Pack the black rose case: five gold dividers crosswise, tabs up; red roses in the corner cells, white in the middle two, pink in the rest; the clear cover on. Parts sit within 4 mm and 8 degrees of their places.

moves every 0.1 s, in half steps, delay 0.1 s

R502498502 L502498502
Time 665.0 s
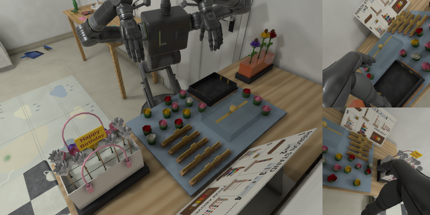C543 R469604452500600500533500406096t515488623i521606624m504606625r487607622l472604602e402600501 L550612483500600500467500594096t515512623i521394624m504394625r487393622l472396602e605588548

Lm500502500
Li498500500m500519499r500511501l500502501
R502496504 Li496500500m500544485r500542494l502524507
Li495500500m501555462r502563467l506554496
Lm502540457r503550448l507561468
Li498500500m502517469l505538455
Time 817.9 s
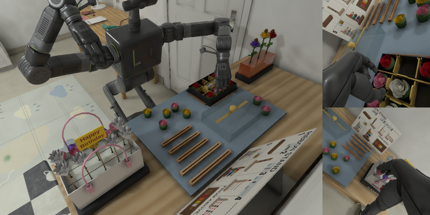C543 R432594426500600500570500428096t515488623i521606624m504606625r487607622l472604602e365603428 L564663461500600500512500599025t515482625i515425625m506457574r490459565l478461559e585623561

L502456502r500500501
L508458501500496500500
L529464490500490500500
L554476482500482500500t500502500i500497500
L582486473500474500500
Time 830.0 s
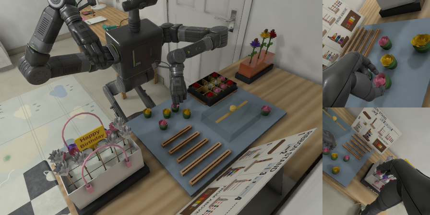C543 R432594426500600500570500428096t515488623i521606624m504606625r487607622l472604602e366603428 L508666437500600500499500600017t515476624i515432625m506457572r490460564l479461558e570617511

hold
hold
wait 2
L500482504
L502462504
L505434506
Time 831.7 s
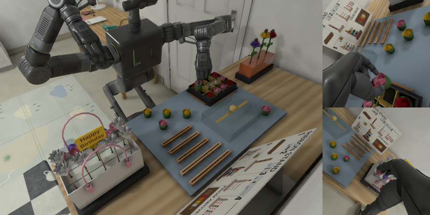C543 R432594426500600500570500428096t515488623i521606624m504606625r487607622l472604602e365603428 L542648461500600500511500599015t515475624i515432625m506457570r490460562l478461556e584616551

L532508523
L515504511
hold
hold
hold
hold
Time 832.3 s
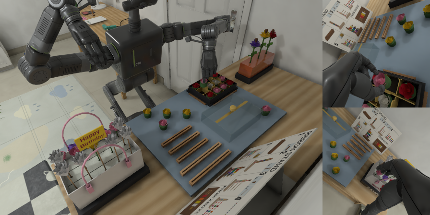C543 R432594426500600500570500428096t515488623i521606624m504606625r487607622l472604602e365603428 L546649463500600500512500599015t515475624i515432625m506457570r490460562l478461556e585617556

L500510502
L498524502
L498540502
L498548500
L500548500
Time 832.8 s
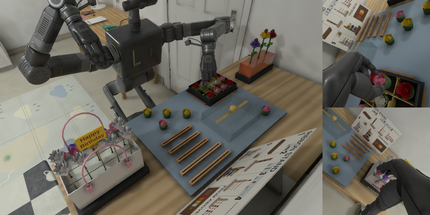C543 R432594426500600500570500428096t515488623i521606624m504606625r487607622l472604602e365603428 L546656463500600500512500599015t515475624i515432625m506457570r490460562l478461556e585620556

L500542502
L500530502
L500520502t500497499i501503499l501500499e500502502
L500510502t500499500i500501500l500500499
Lt500501500i500499500l500500501
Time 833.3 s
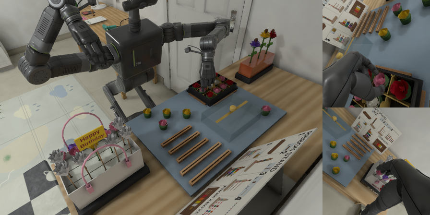C543 R432594426500600500570500428096t515488623i521606624m504606625r487607622l472604602e365603428 L546664463500600500512500599015t515475624i515432625m506457570r490460562l478461556e585623557

Lt500501500i500498500l500500501
Lt500502500i500498500
Lt500503500i500497500
Lt500506500i500494500m500500501r500500501
Lt500505500m500500502r500500502l500500501
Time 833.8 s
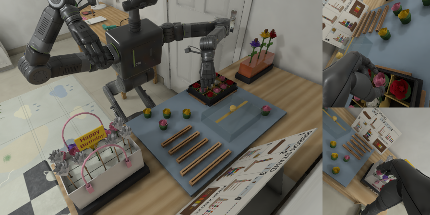C543 R432594426500600500570500428096t515488623i521606624m504606625r487607622l472604602e365603428 L546664463500600500512500599021t515479624i515428626m506457570r490460562l478461557e585623557

Lt500503500m500500503l500500502
Lm500500503r500500502
Lr500500502l501500501
Lm500500502r500500502l501500501
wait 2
L500482502
